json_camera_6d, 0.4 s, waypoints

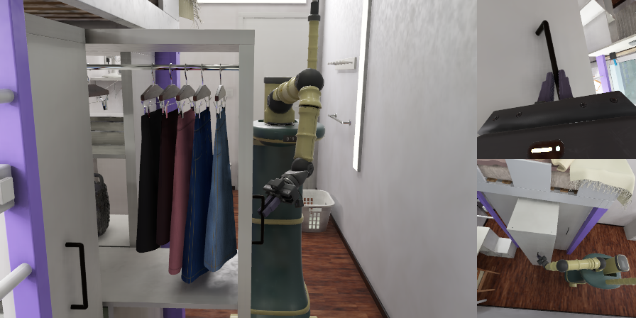R 81 168 1326, -63 61 -48, 68 14 -71, 11. Camera 1381, 1 -98 -20
{"arm": {"position": [0.081, 0.168, 1.326], "rotation": [0.371, 0.776, 0.510, 0.685, 0.142, -0.715], "gripper": 0.011}}

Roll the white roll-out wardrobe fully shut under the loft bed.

{"arm": {"position": [-0.034, 0.169, 1.329], "rotation": [0.379, 0.780, 0.498, 0.671, 0.139, -0.729], "gripper": 0.000}}
